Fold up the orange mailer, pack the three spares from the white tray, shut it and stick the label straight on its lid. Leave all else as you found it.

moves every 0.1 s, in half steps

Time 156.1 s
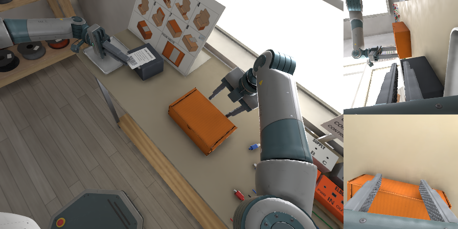C562 R556638332487598516563521425081e542576239 L465633377583509445493600505012e348603359

hold
L500496497500500500488
hold
hold
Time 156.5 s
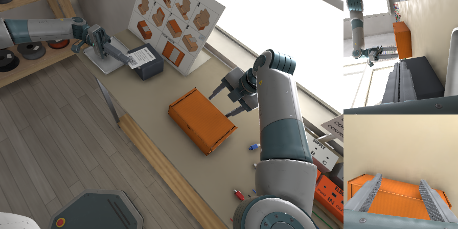C562 R556638332487598516563521425081e542576239 L466632377583508445493600504000e349603359

hold
hold
L499494496
L498488494
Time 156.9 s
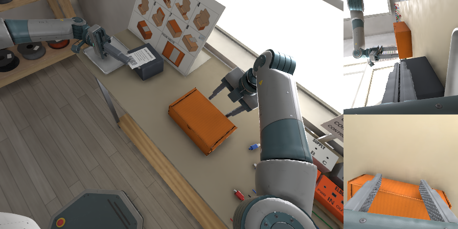C562 R556638332487598516563521425081e542576239 L466632377583508445493600504001e349603359

L494480492
L490470490503500500500
L486450488
L489430486e479474493
